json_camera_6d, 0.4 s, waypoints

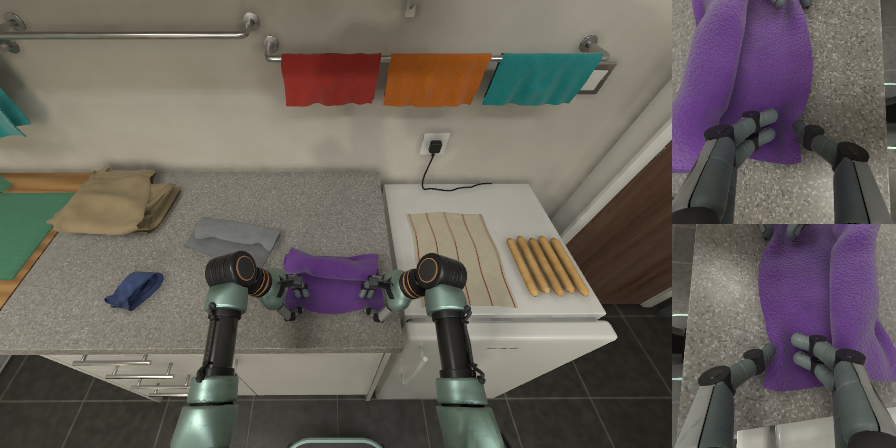R 79 192 748, -52 41 75, 0 -88 48, 18, tips 0 -18 145, 12 16 146, -12 18 146. L -88 190 749, 47 43 77, 0 88 -48, 17, tips 0 18 145, 12 -15 147, -12 -17 147. Base. Head 0 50. Camera 868, 0 -64 -77
{"right": {"position": [0.079, 0.192, 0.748], "rotation": [-0.856, -0.246, -0.455, -0.004, -0.877, 0.481], "gripper": 0.018, "thumb": [0.000, -0.018, 0.145], "index": [0.012, 0.016, 0.146], "middle": [-0.012, 0.018, 0.146]}, "left": {"position": [-0.088, 0.190, 0.749], "rotation": [0.885, -0.226, -0.407, 0.001, 0.875, -0.484], "gripper": 0.017, "thumb": [0.000, 0.018, 0.145], "index": [0.012, -0.015, 0.147], "middle": [-0.012, -0.017, 0.147]}, "base": [0.000, 0.000, 0.000], "head": [-0.002, 0.878]}

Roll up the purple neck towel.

{"right": {"position": [0.079, 0.188, 0.753], "rotation": [-0.856, -0.222, -0.467, -0.004, -0.900, 0.435], "gripper": 0.006, "thumb": [0.000, -0.012, 0.145], "index": [0.012, 0.008, 0.146], "middle": [-0.012, 0.012, 0.146]}, "left": {"position": [-0.088, 0.186, 0.753], "rotation": [0.885, -0.200, -0.421, 0.000, 0.903, -0.429], "gripper": 0.003, "thumb": [0.000, 0.010, 0.145], "index": [0.012, -0.007, 0.147], "middle": [-0.012, -0.009, 0.147]}, "base": [0.000, 0.000, 0.000], "head": [-0.002, 0.876]}
